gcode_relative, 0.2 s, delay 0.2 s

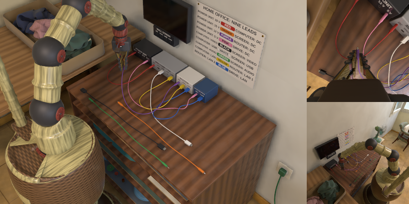R 600 264 792, -1 0 -100, 64 -77 0, 9. Base. Camera -301 -990 2063, 46 53 -71, 73 -68 -2

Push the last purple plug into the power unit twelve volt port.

G91 G1 X28.3 Y12.2 Z-0.8 A-0.5 B-0.1 C-12.3 S4.9
